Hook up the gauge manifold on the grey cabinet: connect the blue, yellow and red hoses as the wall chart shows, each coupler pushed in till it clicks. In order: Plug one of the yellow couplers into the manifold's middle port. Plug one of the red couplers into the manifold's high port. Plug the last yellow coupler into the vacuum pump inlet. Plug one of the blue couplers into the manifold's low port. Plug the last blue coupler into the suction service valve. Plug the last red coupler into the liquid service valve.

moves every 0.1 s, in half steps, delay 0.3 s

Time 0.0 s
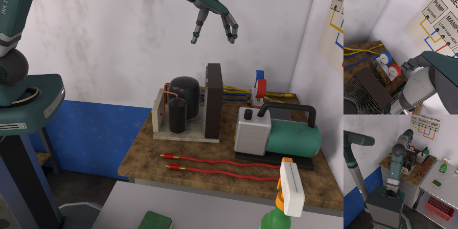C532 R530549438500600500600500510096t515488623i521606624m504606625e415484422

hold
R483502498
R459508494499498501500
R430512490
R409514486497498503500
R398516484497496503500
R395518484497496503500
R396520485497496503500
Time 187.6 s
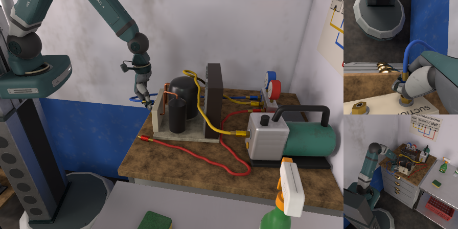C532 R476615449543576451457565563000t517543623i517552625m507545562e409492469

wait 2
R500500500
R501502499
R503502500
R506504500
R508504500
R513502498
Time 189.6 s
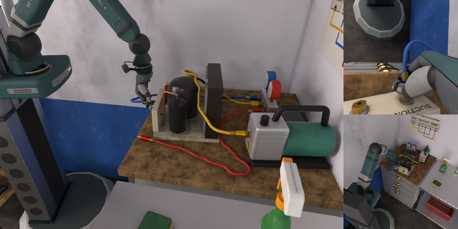C532 R477616449543576451457565563000t518543623i517553625m507545562e410493469

Rt498485501i498516499m500496507
Ri498511500m499498508
R500498503t499496501i500503501m499500512
R499488513500496500500i500499501m499501511
R495476523500494500500m500502510
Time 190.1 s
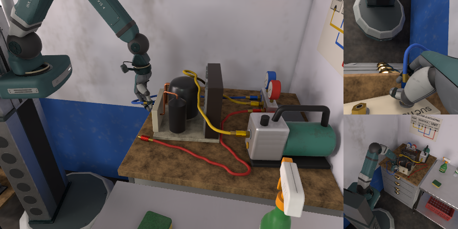C532 R476616449542576451457565563013t516528624i515568624m507543566e410492469

R490460529500494500500i500498500m500501503
R485446527500494500500m500500499
R481436518
R478434506m500499498
R472438504m500500498
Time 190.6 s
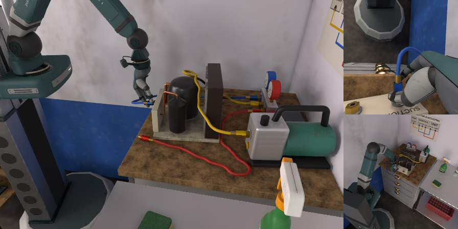C532 R474610454544576452455565561016t515525625i515569625m506544579e403488472

R472444504m500500498
R480464503
Rm500500499
hold
hold
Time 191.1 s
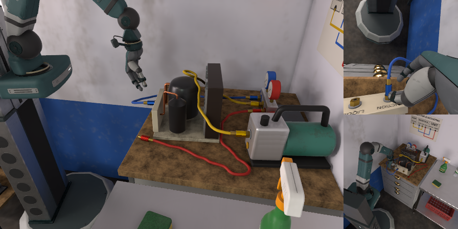C532 R468594456545576453454565561016t515525625i515568625m506543575e390481473

R498500493501510499500t500496500i500504500
R498502487501520496500
R499502483501528493500
R498502482503532491500
R498502479501536490500
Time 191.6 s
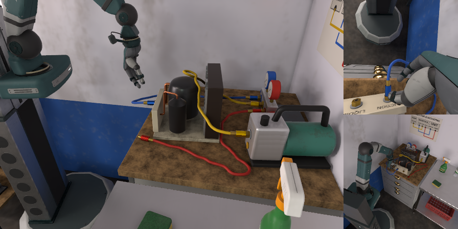C532 R467593455543576451457565563018t515524625i515570625m506544575e390481473

R496504477504536490500
R496504477504536490500
R498502479504536490500
R498500479504536490500
R498502479504536490500
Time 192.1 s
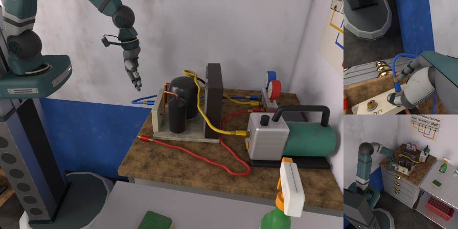C532 R466594449533574441484566573022t515522625i515572625m506543575e389481472

R498502476505536489500
R498502476505536489500
R496502477505536489500
R498502479505536489500
R499502477505536489500
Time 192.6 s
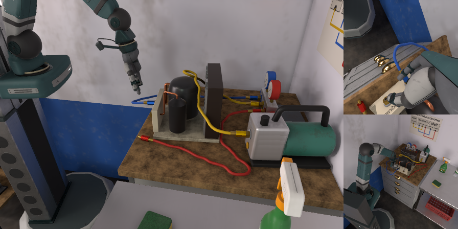C532 R465595443519574436515563576022t515521625i515572625m506543575e388480470

R498500476507536490500
R498500476507534490500
R498502476507534487500
R498502476507534487500
R498502476508534488500
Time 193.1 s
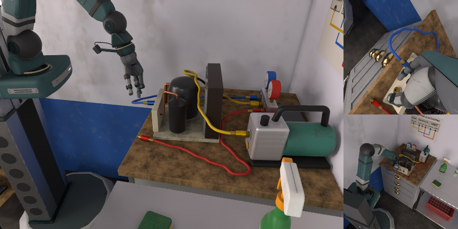C532 R464595438505577436545556570022t515521625i515572625m506543575e387480468

R498500476508534488500
R496502475508536486500
R496502475508536486500
R496500475509534487500
R498500476509532487500
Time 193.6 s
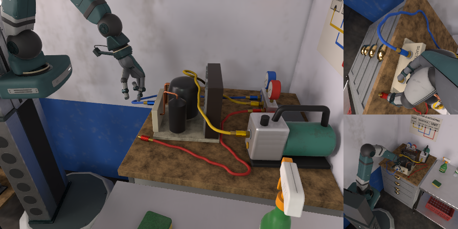C532 R464596432494581441570545555022t515521625i515572625m506543575e387480467

R496502475508534486500
R498506476508534486500
R502510474509532487500
R506516476511532485500
R509518476509532484500
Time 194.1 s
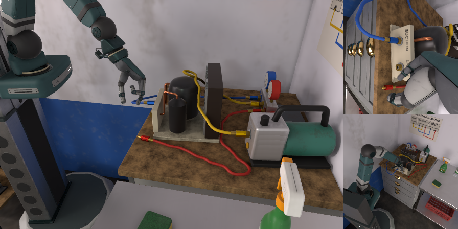C532 R463596426488586451589531533022t515521625i515572625m506543575e386480465

R509520476511532483500
R509520476511532483500
R508522477511532483500
R509520476511532483500
R509520476511532483500
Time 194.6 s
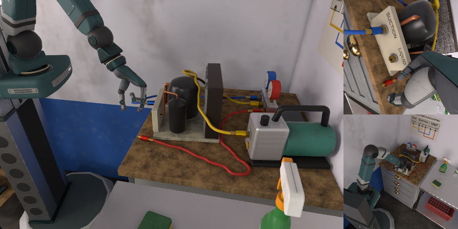C532 R465601420487592464598516507022t515521625i515572625m506543575e390483461

R509520476512530481500
R508520477512530481500
R508520477512530481500
R505518480509524484500
R504514484507518487500
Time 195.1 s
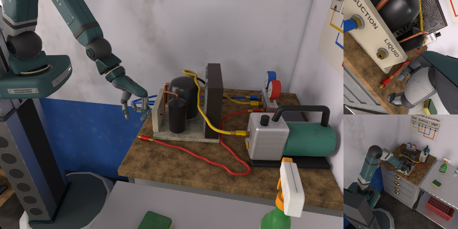C532 R468607415493597477598502479022t515521625i515572625m506543575e394486456

R501508490504512493500
hold
hold
hold
R513514501500498500500
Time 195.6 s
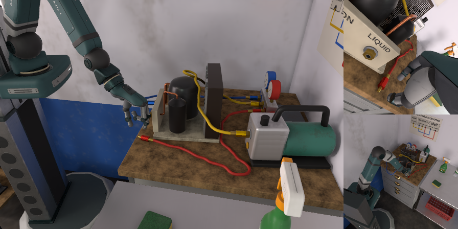C532 R469610411501599485592493462022t515521625i515572625m506543575e397488453

R524528501501498499500
R527536501
R521536501
R510532501
R504524501
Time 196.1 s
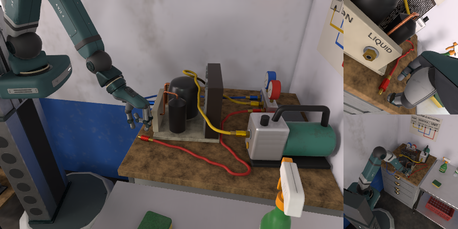C532 R472614411501599485593493463022t515521625i515572625m506543575e402491451

R501514501
hold
hold
hold
hold
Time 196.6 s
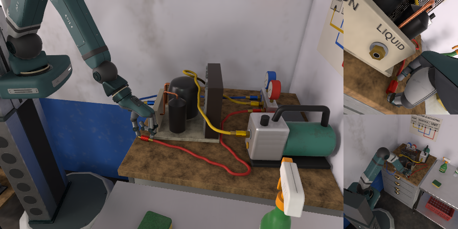C532 R474620411502599486593493463022t515521625i516572625m506543575e405494450

Rt500506500i500495500
R501502501500500500500
Rt500503500
R501502501t500503499i500499499
R501502501t500506499i500495499m500500497
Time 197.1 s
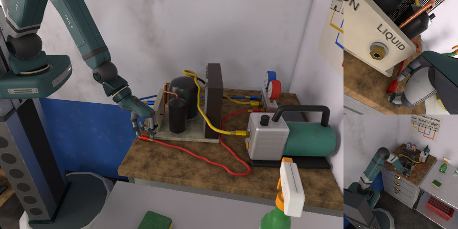C532 R474620412502599486593493463018t515524625i516569626m506543575e405494450

R499502501t501507499
R483500503m500500497
R465500505499502501500t501508499i500495499m500500497
R453502506i501495499m500500497
R451502503499504501500t500503499m500500497
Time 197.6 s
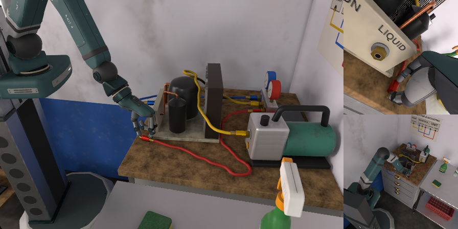C532 R473620412502599485593493463012t515528624i515566625m506543572e405494450

R451504503m500500497
R452504504497502500500m500500497
R452508504496502499500m500500497
R451512503494500500500m500501498
R449514502493500499500t500495501i499502501m500500504
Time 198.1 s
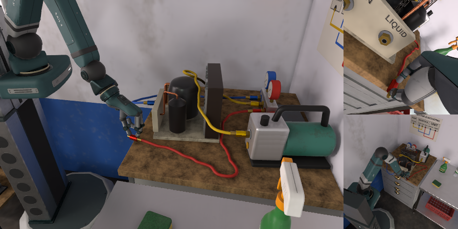C532 R462620413502599484592492461007t516533623i516564625m506544567e400491451

R452512502490500496500i499504501
R462510503491500497500i499504501
R482506502496500499500m500500502
R496502499m500500502
Ri500499500m500500502
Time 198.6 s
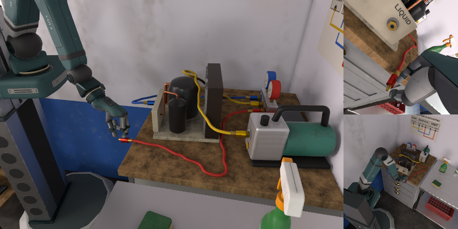C532 R450623414504597477592487462011t515529624i515566625m506543569e398490449

R500500500m500500502
Rm500500502
Rm500500502
Rm500500502
R500498500499498501500t500494500i500505500
